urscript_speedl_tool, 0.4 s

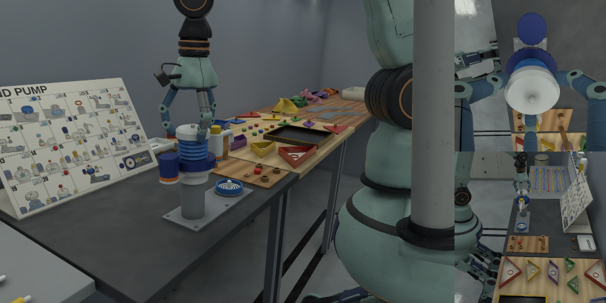R -64 172 651, 0 100 2, -46 -2 89, 66, tips 0 -38 145, 36 22 146, -36 22 146. Base. Camera 376, 1 31 95, 100 -4 0

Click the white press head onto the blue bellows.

speedl(in_tool([0.000, 0.000, 0.000, 0.00, 0.00, 0.00]), a=5)
rq_move(103)
set_thumb([0.000, -0.029, 0.003])
set_index([0.025, 0.012, -0.001])
set_middle([-0.018, 0.010, 0.001])
set_base([0.000, 0.000, 0.000])
